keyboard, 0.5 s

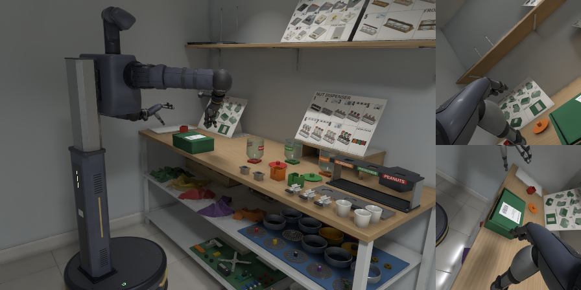R -32 381 1825, 8 99 -12, -43 14 89, 96, tips 15 -13 123, 21 105 124, 4 106 125, -12 107 122, -28 104 102. L -310 383 2108, 68 53 51, -47 84 -26, 96, tips 15 12 123, 21 -104 125, 4 -107 125, -13 -106 122, -28 -104 103. Base. Camera 1354, 1 26 97, 100 -2 0

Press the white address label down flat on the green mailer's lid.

esc
